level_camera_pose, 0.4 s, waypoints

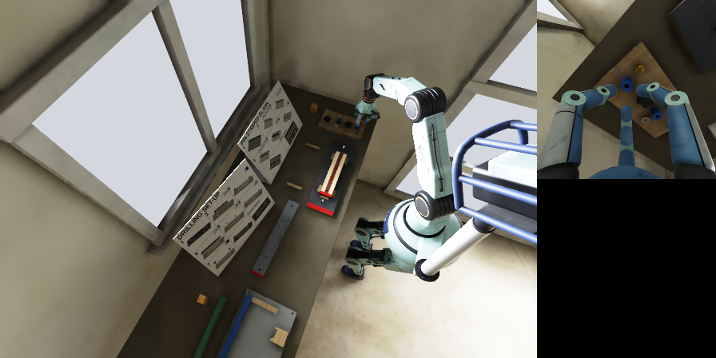R 452 1154 962, 0 100 -2, -99 0 11, 33, tips 0 -25 147, 21 12 147, -21 12 147. Base. Camera 1238, -3 88 47, 100 3 0
R613788491500600498401500511033t500500500i500500500m500500500 B500500500

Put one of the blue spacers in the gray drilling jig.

R613799490501600498403501524034
